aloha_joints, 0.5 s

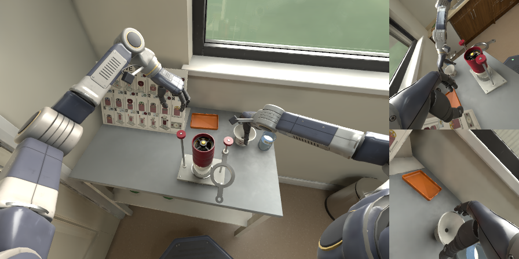R joints 57 75 -108 92 41 -50 61, 548 -260 88, -1 0 -100, 100 -8 -1, 96, tips 15 -12 123, 21 105 124, 4 106 126, -13 107 122, -28 104 102. L joints 12 78 -61 46 97 -92 -72, 570 27 243, 0 0 -100, 26 97 0, 44, tips 15 -18 124, 24 -77 125, 6 -76 125, -10 -40 66, -21 -39 59. Torso joints 608. Base. Head -5 52. Camera 110 -8 683, 62 -5 -79, -9 -100 0
[0.208, 1.369, -1.059, 0.811, 1.687, -1.602, -1.260, 0.46, 0.015, -0.018, 0.124, 0.024, -0.077, 0.125, 0.006, -0.076, 0.125, -0.010, -0.040, 0.066, -0.021, -0.039, 0.059, 0.996, 1.317, -1.888, 1.613, 0.710, -0.875, 1.069, 1.00, 0.015, -0.012, 0.123, 0.021, 0.105, 0.124, 0.004, 0.106, 0.126, -0.013, 0.107, 0.122, -0.028, 0.104, 0.102, 0.608, 0.000, 0.000, 0.000, -0.089, 0.900]

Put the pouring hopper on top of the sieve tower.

[0.209, 1.368, -1.059, 0.812, 1.687, -1.601, -1.260, 0.45, 0.014, -0.018, 0.124, 0.024, -0.077, 0.125, 0.006, -0.077, 0.125, -0.010, -0.040, 0.066, -0.022, -0.040, 0.059, 0.981, 1.290, -1.913, 1.572, 0.669, -0.841, 1.091, 1.00, 0.015, -0.013, 0.122, 0.021, 0.105, 0.124, 0.004, 0.106, 0.126, -0.013, 0.107, 0.122, -0.028, 0.104, 0.102, 0.609, 0.000, 0.000, 0.000, -0.089, 0.900]
